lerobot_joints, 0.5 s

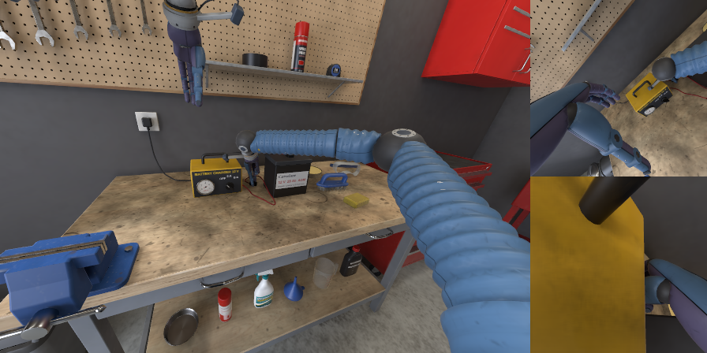R joints -60 143 69 86 -109 79 -111, 899 -268 18, -11 -15 -98, 93 -36 -5, 24, tips 15 23 144, 24 62 143, 6 61 143, -9 31 70. L joints 134 22 -83 93 88 -97 71, 681 -45 375, 0 0 -100, -100 0 0, 116, tips 15 27 139, 23 -111 142, 6 -111 142, -10 -112 137. Torso joints 218. Camera 163 -35 390, 85 -34 -40, -35 -94 6
{"right_j1.pos": -60.0, "right_j2.pos": 143.3, "right_j3.pos": 69.4, "right_j4.pos": 86.4, "right_j5.pos": -109.0, "right_j6.pos": 79.2, "right_j7.pos": -111.1, "right_grip.pos": 21, "right_thumb_x.pos": 14.6, "right_thumb_y.pos": 22.6, "right_thumb_z.pos": 144.4, "right_index_x.pos": 23.9, "right_index_y.pos": 62.0, "right_index_z.pos": 142.6, "right_middle_x.pos": 6.1, "right_middle_y.pos": 61.5, "right_middle_z.pos": 142.5, "right_ring_x.pos": -9.1, "right_ring_y.pos": 31.1, "right_ring_z.pos": 70.5, "left_j1.pos": 134.2, "left_j2.pos": 22.0, "left_j3.pos": -82.6, "left_j4.pos": 92.7, "left_j5.pos": 87.8, "left_j6.pos": -96.6, "left_j7.pos": 70.5, "left_grip.pos": 100, "left_thumb_x.pos": 15.2, "left_thumb_y.pos": 26.8, "left_thumb_z.pos": 138.8, "left_index_x.pos": 23.0, "left_index_y.pos": -110.9, "left_index_z.pos": 142.2, "left_middle_x.pos": 6.0, "left_middle_y.pos": -110.9, "left_middle_z.pos": 142.1, "left_ring_x.pos": -10.5, "left_ring_y.pos": -111.6, "left_ring_z.pos": 137.4, "t1.pos": 217.6}

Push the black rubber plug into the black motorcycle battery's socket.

{"right_j1.pos": -60.0, "right_j2.pos": 143.3, "right_j3.pos": 69.4, "right_j4.pos": 86.4, "right_j5.pos": -109.0, "right_j6.pos": 79.3, "right_j7.pos": -111.1, "right_grip.pos": 5, "right_thumb_x.pos": 15.7, "right_thumb_y.pos": 41.1, "right_thumb_z.pos": 144.4, "right_index_x.pos": 22.8, "right_index_y.pos": 52.6, "right_index_z.pos": 139.4, "right_middle_x.pos": 6.1, "right_middle_y.pos": 51.5, "right_middle_z.pos": 139.0, "right_ring_x.pos": -9.1, "right_ring_y.pos": 31.1, "right_ring_z.pos": 66.5, "left_j1.pos": 134.2, "left_j2.pos": 21.9, "left_j3.pos": -82.6, "left_j4.pos": 92.7, "left_j5.pos": 87.8, "left_j6.pos": -96.6, "left_j7.pos": 70.5, "left_grip.pos": 100, "left_thumb_x.pos": 15.2, "left_thumb_y.pos": 26.8, "left_thumb_z.pos": 138.8, "left_index_x.pos": 23.0, "left_index_y.pos": -110.9, "left_index_z.pos": 142.2, "left_middle_x.pos": 6.0, "left_middle_y.pos": -110.9, "left_middle_z.pos": 142.1, "left_ring_x.pos": -10.5, "left_ring_y.pos": -111.6, "left_ring_z.pos": 137.4, "t1.pos": 217.6}
